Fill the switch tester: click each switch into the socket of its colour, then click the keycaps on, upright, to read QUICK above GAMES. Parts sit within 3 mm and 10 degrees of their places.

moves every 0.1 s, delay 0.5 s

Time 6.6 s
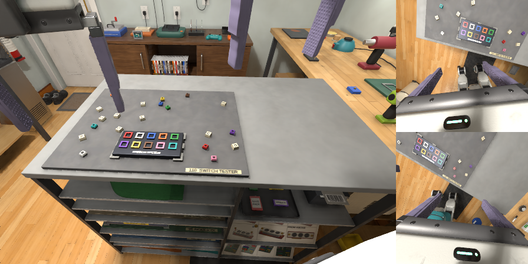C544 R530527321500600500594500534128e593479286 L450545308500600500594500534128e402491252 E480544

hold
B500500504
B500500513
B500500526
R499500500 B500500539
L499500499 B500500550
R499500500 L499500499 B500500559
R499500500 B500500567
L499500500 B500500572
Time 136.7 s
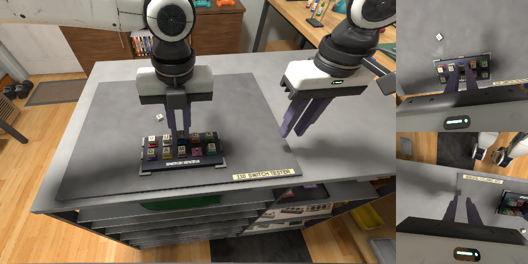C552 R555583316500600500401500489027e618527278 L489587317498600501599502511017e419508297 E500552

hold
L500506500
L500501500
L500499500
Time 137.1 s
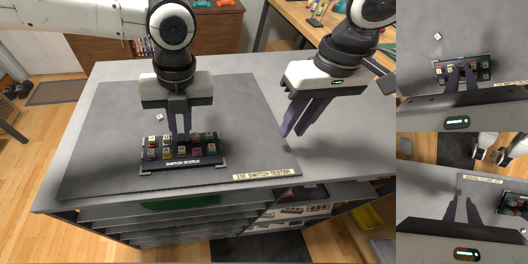C552 R555583316500600500401500489027e618527279 L490590318498600501599502511017e419510298 E500552

L500498501
hold
hold
L500497501500500500510
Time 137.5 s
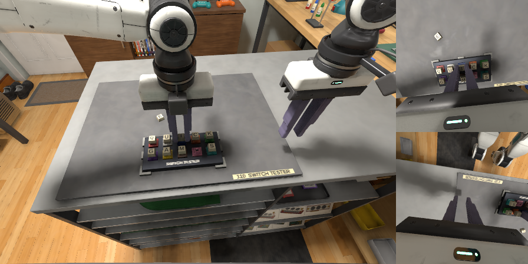C552 R554583316500600500401500489027e618527279 L489590318498600501599502511017e419510298 E500552

L500497500500500500509
hold
L501498500
L500500500
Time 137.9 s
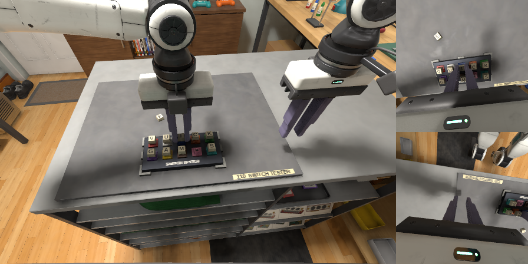C552 R554583316500600500401500489027e618527278 L489590317498600501599502511017e419510298 E500552

L500495500
L499486500
L495484506500497500500
L488487515500491500500
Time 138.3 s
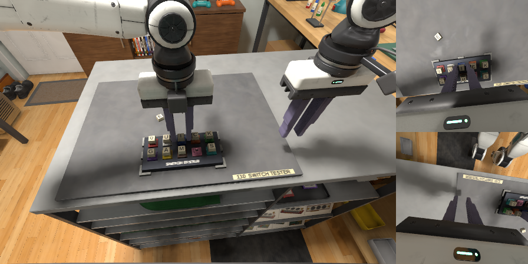C552 R554583316500600500401500489027e618527278 L489589317498600501599502511026e419510298 E500552

L480493526500484499500e489498496
L474498535500479499500e488500496
L472502538500478499500e489503497
L473506536500479499500
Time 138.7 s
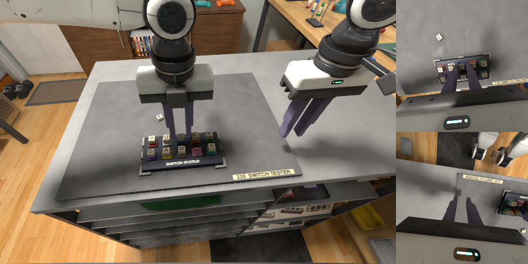C552 R554583316500600500401500489027e618527278 L489585318498600501599502511026e419509298 E500552

L478511528500483500500
L486515518500489500500
L493516510501494500500
L497515504
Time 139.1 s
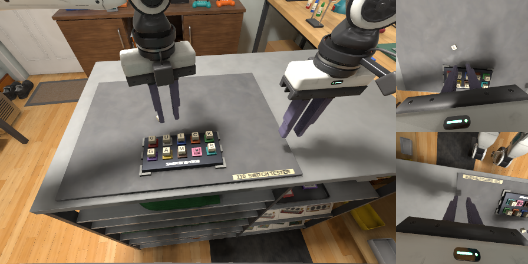C552 R554583316500600500401500489027e618527278 L480583330499600500593501536026e415508296 E500552

L500509500
L501504499
hold
L500500500
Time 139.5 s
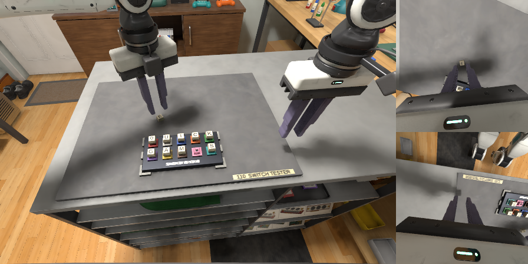C552 R554583316500600500401500489027e618527278 L472588341500600499583500556026e412511296 E500552

hold
L500505500
L501512500
L501515500
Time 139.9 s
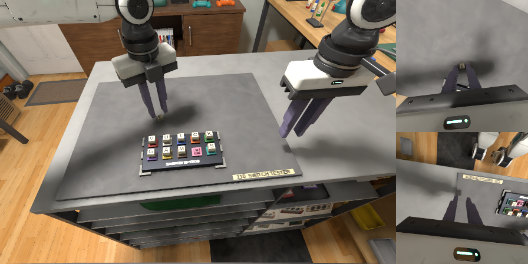C552 R554583316500600500401500489027e618527278 L472592341500600500583500557026e412514297 E500552

L500511500500500500493
L500507500
L500504500
L500502500
hold
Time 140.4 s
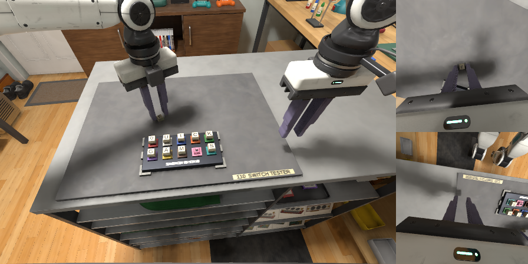C552 R554583316500600500401500489027e618527278 L472595341500600500583500556026e412515297 E500552

hold
L500500500500500500481
hold
hold
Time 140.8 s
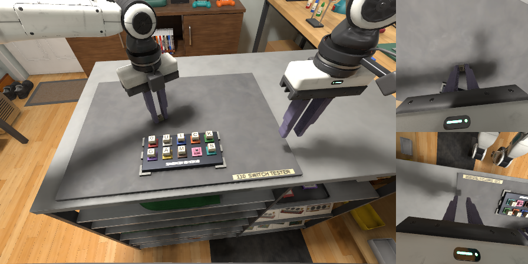C552 R554583316500600500401500489027e618527278 L472598341500600500583500556019e412517297 E500552

hold
L500496500
L500484500e501490498
L502474498500501500500e500485496
L509473490500505500500e501485496
L517477480500509500500
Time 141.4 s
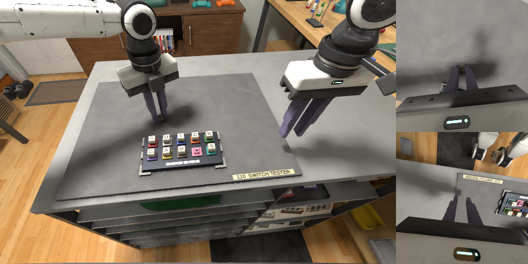C552 R554583316500600500401500489027e618527278 L472598341500600500583500556017e412517297 E500552

L526482470500513500500
L531487463499516500500
L534493459499517500500
L534498459499517500500e519492503
